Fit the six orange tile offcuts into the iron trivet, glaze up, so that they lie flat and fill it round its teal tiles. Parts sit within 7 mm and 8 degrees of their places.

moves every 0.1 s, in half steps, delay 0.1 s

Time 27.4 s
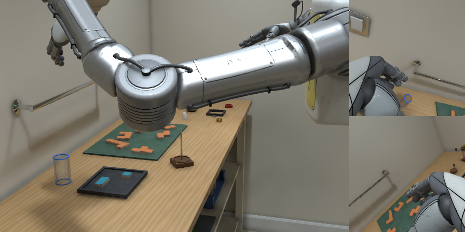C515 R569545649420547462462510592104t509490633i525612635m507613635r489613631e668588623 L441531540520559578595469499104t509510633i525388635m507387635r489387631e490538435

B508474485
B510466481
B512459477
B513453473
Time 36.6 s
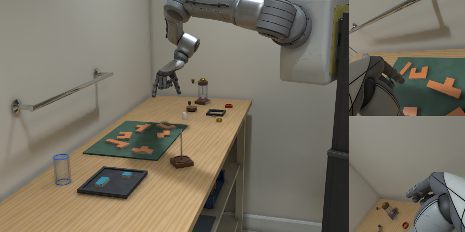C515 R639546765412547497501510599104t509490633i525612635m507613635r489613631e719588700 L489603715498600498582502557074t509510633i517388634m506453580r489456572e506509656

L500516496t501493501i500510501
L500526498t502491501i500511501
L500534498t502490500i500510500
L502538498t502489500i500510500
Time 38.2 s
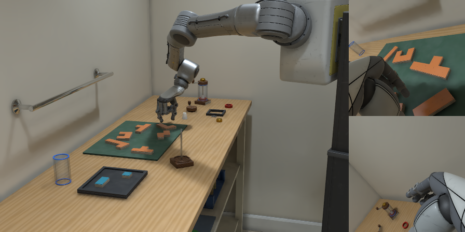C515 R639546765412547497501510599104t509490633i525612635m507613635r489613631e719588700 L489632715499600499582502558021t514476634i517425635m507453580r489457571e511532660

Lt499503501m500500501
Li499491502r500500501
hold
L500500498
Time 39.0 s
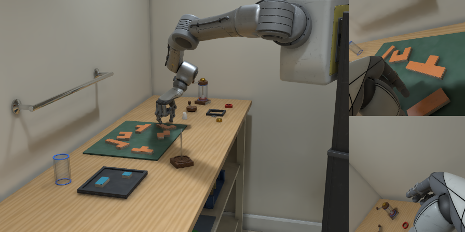C515 R639546764412547497501510599104t509490633i525612635m507613635r489613631e719588700 L488634717499600499582502558022t514476634i516423635m507453581r489456571e513534661

L491524513
L496524504
L498518498
L500510498
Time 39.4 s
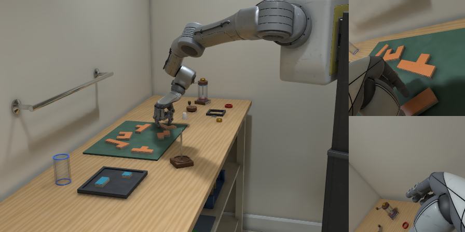C515 R639546765412547497501510599104t509490633i525612635m507613635r489613631e719588700 L486639720499600499581502558022t514476634i516423635m507453581r489456571e518541663

hold
hold
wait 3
L498498496
hold
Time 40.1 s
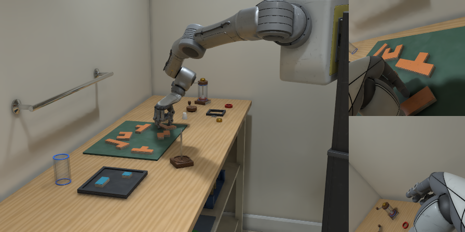C515 R639546765412547497501510599104t509490633i525612635m507613635r489613631e719588700 L486640720499600499582502558022t514476634i516423635m507453581r489456571e518543664

hold
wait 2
L500502498
L500504498
L500498496
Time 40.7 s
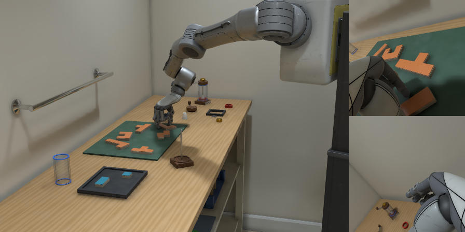C515 R639546765412547497501510599104t509490633i525612635m507613635r489613631e719588700 L485640720499600499582502558022t514476634i516423635m507453581r489456571e519543664

hold
hold
hold
hold
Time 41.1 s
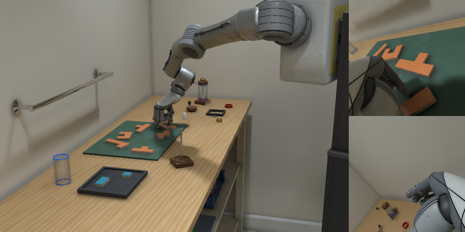C515 R639546765412547497501510599104t509490633i525612635m507613635r489613631e719588700 L485640720499600499582502558022t514476634i516423635m507453581r489456571e518543664

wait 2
L502498498t500498500i500501500
L502498498498500500500t501495500i500504500
Lt501495500i500505500
L500498496502500502500t501495500i500505500
Lt501496500i500505500
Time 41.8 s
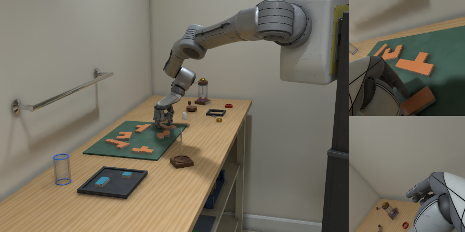C515 R639546765412547497501510599104t509490633i525612635m507613635r489613631e719588700 L486640720499600498582502558017t515472634i517426635m507453580r489456571e519543664

Lt501496500i500505500
Lt501496500i500505500
Lt500498499i500503499
Lt501493498i501507498m500500498r500500498
Lt501488497i501511497m500500496r500500497
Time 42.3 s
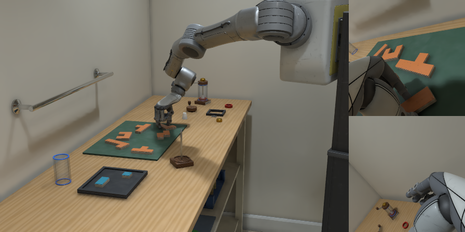C515 R639546765412547497501510599104t509490633i525612635m507613635r489613631e719588700 L485640720498600499582502558012t515470634i517431636m507453580r489456571e519543664

Lt501487496i501512496r500500497
L500492496t501486496m500500497r500500497
L500480496t501486497i502512497m500500497r500500497
L501466494500498500500t501487497i502512497m500500497r500500497
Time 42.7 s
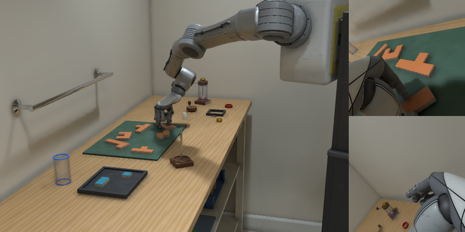C515 R639546765412547496501510599104t509490633i525612635m507613635r489613631e719588700 L485639720498600499582502558010t515469634i516431635m507453576r489456567e518541663

L499444486500490500500t501487497m500500497r500499497
L494424477500480500500t501487496i502513496m500500497r500499497
L493418467500464498500t501487496m500500497r500499497
L490422457500448498500t501487496m500500497r500499497
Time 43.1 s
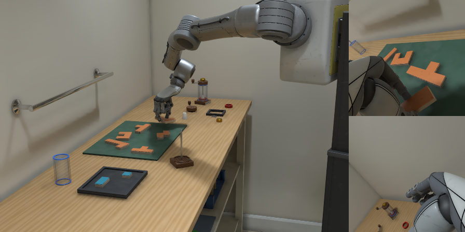C515 R639546765412547496501510599104t509490633i525612635m507613635r489613631e719588700 L484626717498600499575502566010t515468634i517431635m507453572r489455563e511530661

L486430451500442498500t501487497m500500497
L485436445498442498500t501487497m500499498r500499498
L483442436498442498500t501487497m500499498r500499499
L482446430498440500500t501487496m500499499
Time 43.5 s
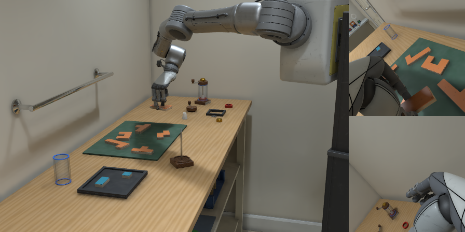C515 R639546765412547496501510599104t509490633i525612635m507613635r489613631e719588700 L482613708499600499545502589010t515468634i517431635m507453569r489454560e506525656

L480454426498440500500t501487496
L480460424500442498500t501487496
L478464422500442498500t501487496
L479468420498440498500t501487496
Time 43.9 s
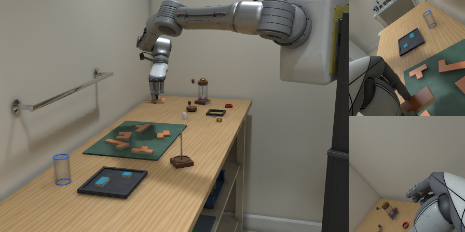C515 R639546765412547496501510599104t509490633i525612635m507613635r489613631e719588700 L477602691499600499497501600011t515468634i517431635m507452568r489453560e493519640

L479474418498440498500t501487497
L477478418500440498500t501487497
L477484416500440498500t501487497
L477486414500442498500t501487496
